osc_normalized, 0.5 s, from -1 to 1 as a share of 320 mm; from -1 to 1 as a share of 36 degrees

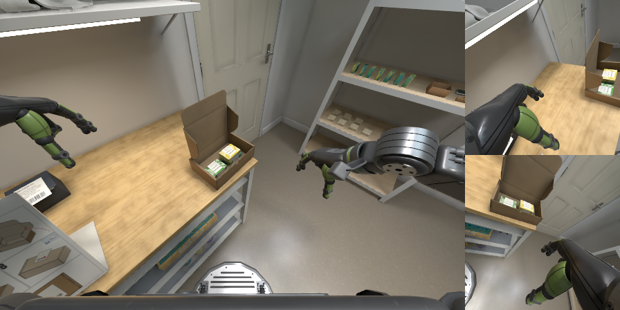R 352 -237 1035, -8 -3 -100, 94 34 -8, 91, tips 15 -6 124, 24 100 126, 6 99 125, -10 40 66, -21 40 59. L 346 336 1189, 6 -18 -98, -97 -23 -1, 91, tips 15 6 125, 24 -100 126, 6 -100 126, -10 -40 66, -22 -39 59. Base. Head 0 48. Camera 100 0 1423, 67 0 -74, 0 -100 0

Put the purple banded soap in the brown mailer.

[-0.001, 0.001, 0.001, 0.000, 0.000, 0.000, -0.89, 0.000, 0.000, 0.000, 0.000, 0.000, 0.000, 0.000, 0.000, 0.000, 0.000, 0.000, 0.000, 0.000, 0.000, 0.000, -0.049, 0.083, 0.003, 0.006, 0.001, -0.076, -0.90, 0.000, 0.000, 0.000, 0.000, 0.000, 0.000, 0.000, 0.000, 0.000, 0.000, 0.000, 0.000, 0.000, 0.000, 0.000, 0.000, 0.000, 0.000, 0.000, 0.000]
